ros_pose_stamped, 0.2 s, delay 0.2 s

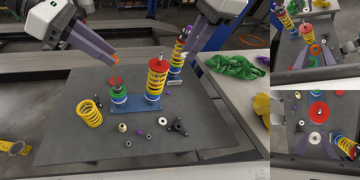R 466 -209 1061, 2 13 -99, 99 -12 0, 43. L 424 51 1093, 4 -70 -71, -100 -5 0, 41. Base. Head -3 52. Camera 145 -5 1282, 61 -4 -79, -6 -100 0
right_pose: {position: {x: 0.4663, y: -0.2089, z: 1.0613}, orientation: {x: -0.747, y: -0.661, z: -0.050, w: 0.044}}
right_gripper: {position: 0.0428}
left_pose: {position: {x: 0.4241, y: 0.0506, z: 1.0929}, orientation: {x: 0.672, y: -0.635, z: 0.275, w: 0.263}}
left_gripper: {position: 0.0409}
base: {forward: 0.0000, left: 0.0000, turn_left: 0.000}
head: {pan: -0.061, tilt: 0.909}

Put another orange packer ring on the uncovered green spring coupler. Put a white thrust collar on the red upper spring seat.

right_pose: {position: {x: 0.4791, y: -0.1304, z: 1.0977}, orientation: {x: -0.750, y: -0.658, z: -0.053, w: 0.048}}
right_gripper: {position: 0.0325}
left_pose: {position: {x: 0.4757, y: 0.0589, z: 1.0936}, orientation: {x: 0.656, y: -0.652, z: 0.269, w: 0.268}}
left_gripper: {position: 0.0320}
